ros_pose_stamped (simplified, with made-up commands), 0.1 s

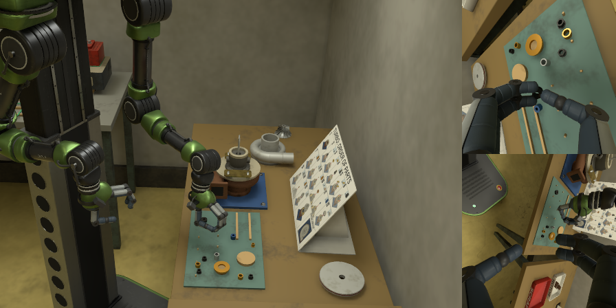R 246 -136 221, 31 56 -77, 40 66 64, 46, tips 0 -32 130, 12 31 131, -12 31 131. L 426 94 70, 58 -18 -79, -81 -10 -58, 3, tips 0 11 129, 12 -10 131, -12 -9 131. Base. Camera 1082 -1030 1184, -41 74 -53, 86 50 4
right_pose: {position: {x: 0.2462, y: -0.1360, z: 0.2213}, orientation: {x: 0.248, y: 0.907, z: 0.330, w: 0.081}}
right_gripper: {position: 0.0464}
right_thumb: {thumb_x: 0.0000, thumb_y: -0.0323, thumb_z: 0.1299}
right_index: {index_x: 0.0115, index_y: 0.0311, index_z: 0.1308}
right_middle: {middle_x: -0.0115, middle_y: 0.0313, middle_z: 0.1311}
left_pose: {position: {x: 0.4256, y: 0.0941, z: 0.0702}, orientation: {x: -0.683, y: 0.656, z: -0.289, w: 0.145}}
left_gripper: {position: 0.0034}
left_thumb: {thumb_x: 0.0000, thumb_y: 0.0110, thumb_z: 0.1289}
left_index: {index_x: 0.0115, index_y: -0.0097, index_z: 0.1306}
left_middle: {middle_x: -0.0115, middle_y: -0.0094, middle_z: 0.1307}
base: {forward: 0.0000, left: 0.0000, turn_left: 0.000}

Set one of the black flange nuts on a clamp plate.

right_pose: {position: {x: 0.2461, y: -0.1361, z: 0.2213}, orientation: {x: 0.249, y: 0.907, z: 0.329, w: 0.081}}
right_gripper: {position: 0.0466}
right_thumb: {thumb_x: 0.0000, thumb_y: -0.0324, thumb_z: 0.1300}
right_index: {index_x: 0.0115, index_y: 0.0315, index_z: 0.1307}
right_middle: {middle_x: -0.0115, middle_y: 0.0314, middle_z: 0.1310}
left_pose: {position: {x: 0.4169, y: 0.0904, z: 0.0822}, orientation: {x: -0.528, y: 0.774, z: -0.314, w: 0.156}}
left_gripper: {position: 0.0015}
left_thumb: {thumb_x: 0.0000, thumb_y: 0.0105, thumb_z: 0.1292}
left_index: {index_x: 0.0115, index_y: -0.0091, index_z: 0.1303}
left_middle: {middle_x: -0.0115, middle_y: -0.0087, middle_z: 0.1305}
base: {forward: 0.0000, left: 0.0001, turn_left: 0.000}
